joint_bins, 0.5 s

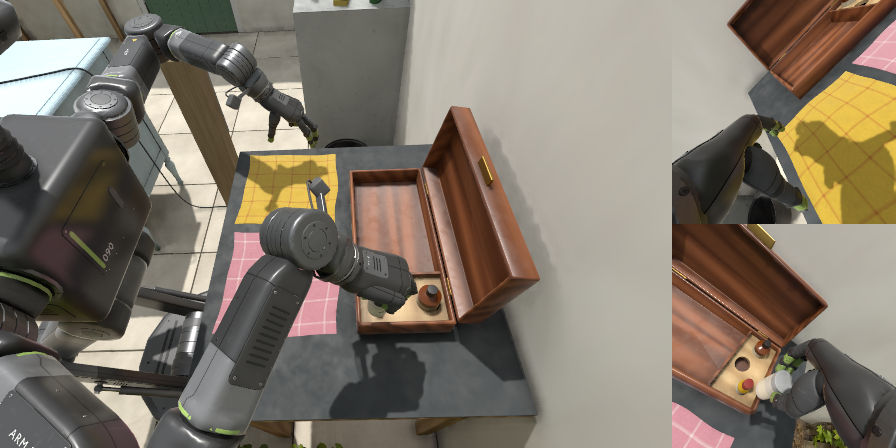R joints 96 35 -73 99 -121 88 -121, 574 -127 156, 2 0 -100, 100 0 2, 29, tips 15 24 124, 25 67 125, 7 68 125, -10 42 56, -22 42 51. L joints 80 96 -71 132 75 -59 32, 385 357 78, 0 0 -100, -99 17 0, 96, tips 15 12 123, 24 -105 124, 6 -106 125, -10 -40 66, -22 -39 59. Torso joints 229. Base. Camera 518 -359 670, -2 59 -81, 100 -1 -4

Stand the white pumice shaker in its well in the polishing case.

124 92 118 83 115 112 125 37 128 128 128 128 128 128 128 128 128 128 128 128 128 128 128 128 128 128 129 128 127 129 255 128 128 128 128 128 128 128 128 128 128 128 128 128 128 128 128 128 128 128
